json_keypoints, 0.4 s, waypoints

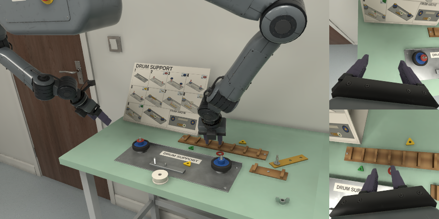R 329 -307 60, 50 12 -86, 22 -98 -1, 37. L 250 157 119, 54 -16 -83, -28 -96 0, 85. Base. Camera -599 -604 608, 81 43 -39, 44 -89 -8
{"right": {"points": [268.6, -321.1, 162.6, 322.5, -279.3, 59.8, 334.9, -335.3, 59.5]}, "left": {"points": [185.8, 175.9, 218.6, 235.3, 106.3, 119.3, 264.9, 207.1, 119.0]}, "base": [0.0, 0.0, 0.000]}

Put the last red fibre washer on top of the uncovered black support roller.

{"right": {"points": [274.3, -342.9, 155.8, 329.0, -302.1, 53.0, 340.4, -358.3, 52.7]}, "left": {"points": [185.9, 175.9, 218.7, 235.5, 106.4, 119.3, 265.0, 207.3, 119.1]}}
